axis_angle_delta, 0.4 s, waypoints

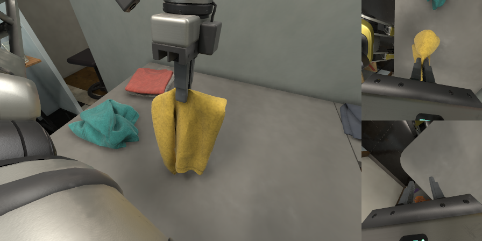R 288 -222 953, 0 1 -100, 24 97 1, 38. L 295 176 1018, -8 -2 -100, 98 19 -9, 6. Base. Head 36 46. Camera 106 47 1180, 57 41 -72, 58 -81 0

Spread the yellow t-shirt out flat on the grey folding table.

left position: 0.0 0.0 0.0; gripper: 0.7
base: 0.0 0.0 0.0
